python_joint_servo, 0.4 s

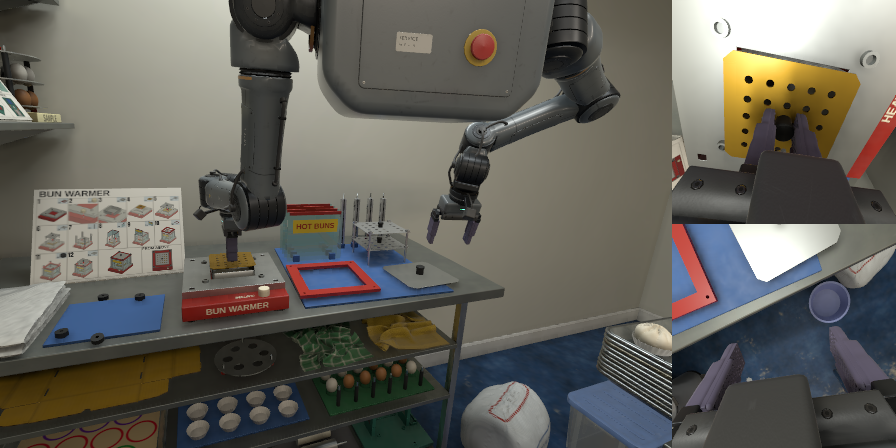R joints 74 56 -119 136 -55 -55 158, 296 -225 217, 34 1 -94, 0 -100 -1, 94. L joints 8 1 29 85 -52 -94 -53, 434 377 113, 0 1 -100, -97 -25 0, 21. Torso joints 673. Base. Camera -614 198 482, 96 -12 -25, -11 -99 5
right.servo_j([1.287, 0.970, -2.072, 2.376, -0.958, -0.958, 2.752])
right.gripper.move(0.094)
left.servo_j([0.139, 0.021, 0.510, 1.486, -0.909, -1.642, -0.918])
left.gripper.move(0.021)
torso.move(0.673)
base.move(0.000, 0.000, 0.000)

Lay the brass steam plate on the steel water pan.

left.servo_j([0.128, 0.047, 0.480, 1.458, -0.896, -1.603, -0.904])
left.gripper.move(0.000)
